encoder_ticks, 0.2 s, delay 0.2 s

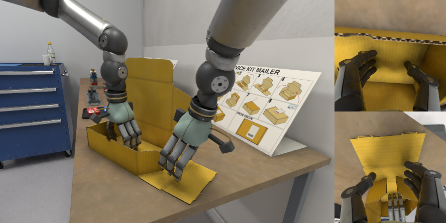R joints 85 54 -113 100 -53 5 -49, 486 -249 41, -1 29 -96, -100 -6 0, 65, tips 0 -42 145, 23 40 147, 0 40 147, -23 40 147. L joints 85 4 -116 89 -63 -7 88, 466 -23 21, 5 -1 -100, -5 100 -1, 66, tips 0 42 145, 23 -38 146, 0 -41 147, -23 -40 147. Torso joints 785. Base. Camera 148 -485 310, 73 62 -31, 65 -76 3
3011,2663,767,3182,1450,2108,1490,65,0,-42,145,23,40,147,0,40,147,-23,40,147,3020,2090,726,3058,1335,1972,3048,66,0,42,145,23,-38,146,0,-41,147,-23,-40,147,785,0,0,2048

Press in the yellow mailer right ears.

3008,2551,768,3185,1426,2056,1559,65,0,-42,145,23,40,147,0,40,147,-23,40,147,3003,2081,710,3045,1347,1952,3047,65,0,42,146,23,-51,150,0,-41,147,-23,-40,147,785,0,0,2048
